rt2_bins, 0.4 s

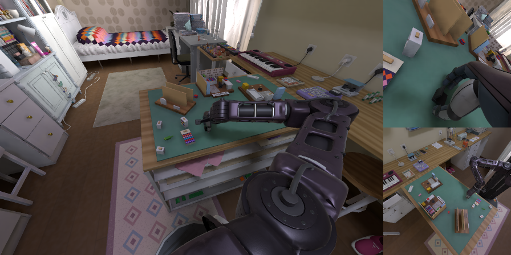R 406 -376 27, 2 -2 -100, 86 -51 3, 40, tips 13 13 105, 20 66 105, 5 66 105, -8 34 55, -18 33 50. Base. Head -38 46. Camera 113 -53 468, 55 -43 -72, -62 -79 0

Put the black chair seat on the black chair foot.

0 128 128 123 128 128 128 133 128 130 128 128 126 128 128 126 128 128 128 128 128 128 128 128 128 128 128 128
